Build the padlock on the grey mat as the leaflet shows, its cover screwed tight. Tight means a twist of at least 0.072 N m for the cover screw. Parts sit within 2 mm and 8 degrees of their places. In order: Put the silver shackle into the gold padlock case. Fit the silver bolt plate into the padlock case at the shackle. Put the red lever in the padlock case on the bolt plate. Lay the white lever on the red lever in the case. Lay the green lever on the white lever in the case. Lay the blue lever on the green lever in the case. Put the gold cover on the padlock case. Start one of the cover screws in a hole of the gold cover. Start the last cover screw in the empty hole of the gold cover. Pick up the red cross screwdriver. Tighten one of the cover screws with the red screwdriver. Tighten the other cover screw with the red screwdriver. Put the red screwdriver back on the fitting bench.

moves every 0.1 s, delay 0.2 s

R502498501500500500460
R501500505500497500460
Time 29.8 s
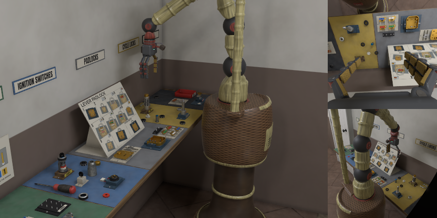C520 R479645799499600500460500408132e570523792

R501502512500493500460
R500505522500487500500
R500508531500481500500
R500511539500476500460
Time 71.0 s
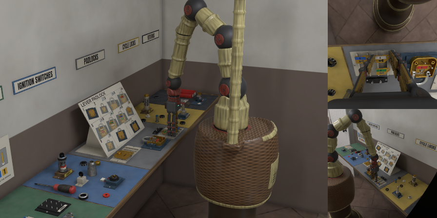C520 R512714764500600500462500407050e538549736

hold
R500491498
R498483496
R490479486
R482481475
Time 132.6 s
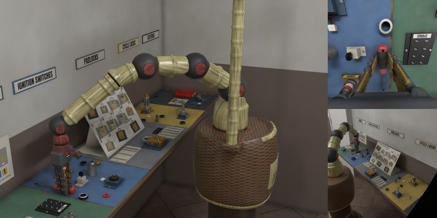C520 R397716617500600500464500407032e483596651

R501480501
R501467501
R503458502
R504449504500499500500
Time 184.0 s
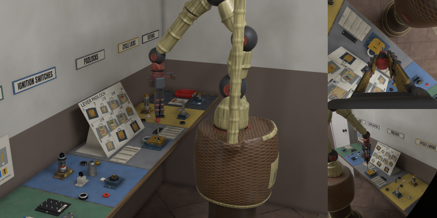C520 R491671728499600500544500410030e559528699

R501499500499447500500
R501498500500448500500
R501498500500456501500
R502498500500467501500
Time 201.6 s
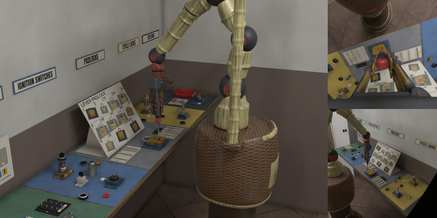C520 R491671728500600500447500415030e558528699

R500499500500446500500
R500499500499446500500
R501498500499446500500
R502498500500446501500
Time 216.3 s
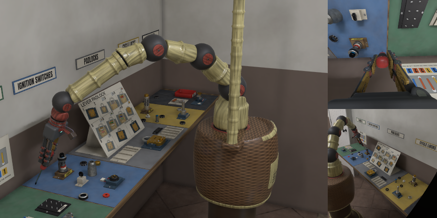C520 R380686624466593514463500407031e492577652

R521519493496500491500
R520522493496500491500
R518523494496500491500
R515524495496500492500
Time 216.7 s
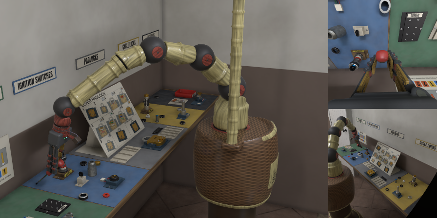C520 R388695620477597509463500407031e491580651

R512523496496500492500
R510521498497500493500
R507519499498500494500
R506516499498500495500
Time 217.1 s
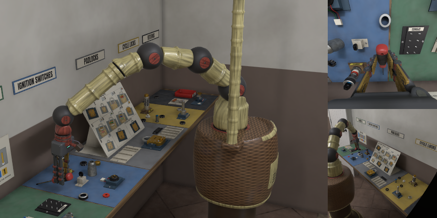C520 R394706618490599504464500407031e487586651

R504512499498501496500
R503508500498500497500
R503506501499500498500
R502503501499500499500
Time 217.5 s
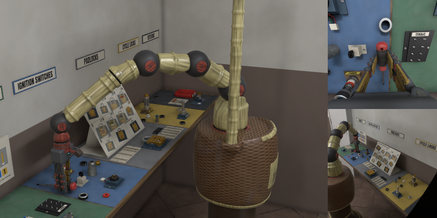C520 R396714617498600501463500407031e484593651

hold
hold
hold
hold
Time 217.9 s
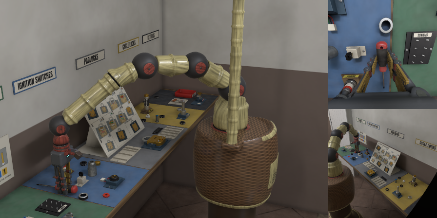C520 R396716617500600500463500407031e483595651

hold
R502497500
R502496500
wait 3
R502499501
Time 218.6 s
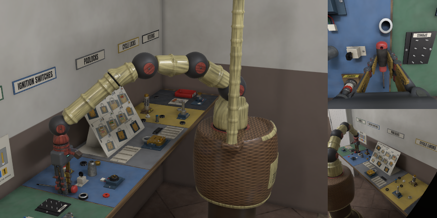C520 R396716617500600500463500407031e483595651

R502500501500500500510
R501499501500500500509
hold
hold
R502498500
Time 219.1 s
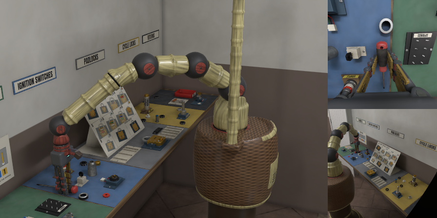C520 R397716617500600500463500407031e483596651

hold
hold
hold
hold
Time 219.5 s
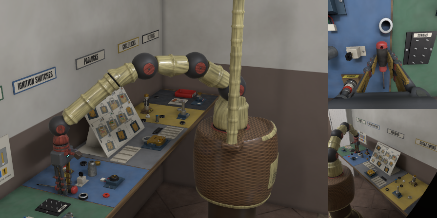C520 R396716617500600500463500407035e483596651

hold
R502497501
R502490501
R501480501
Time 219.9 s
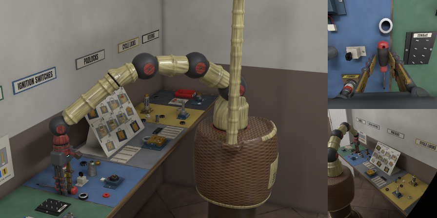C520 R396716617500600500463500407040e483596651

R501467500
R502458500
R501452500
R502453501
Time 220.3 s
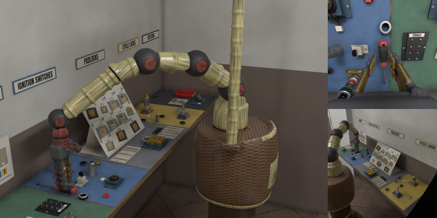C520 R397707617500600500463500407040e484591652

R501459501
R501467500
R501477500
R501485500
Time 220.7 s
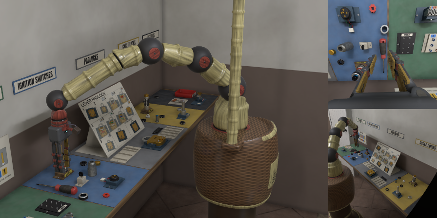C520 R397688617500600500463500407040e488581653

R502492501
R502495501
hold
hold
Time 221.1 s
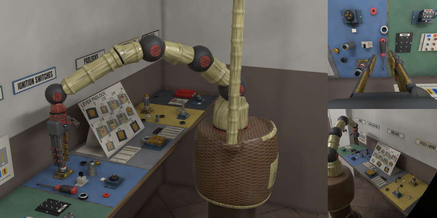C520 R397683617500600500463500407040e489578654

hold
hold
hold
hold
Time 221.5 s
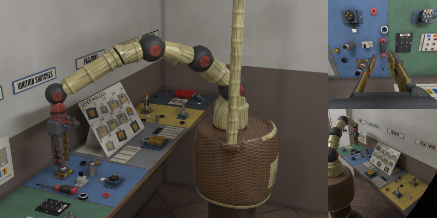C520 R397683617500600500463500407040e489578654

hold
hold
hold
hold
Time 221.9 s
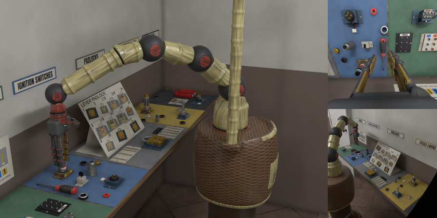C520 R397683617500600500463500407040e489578654

done
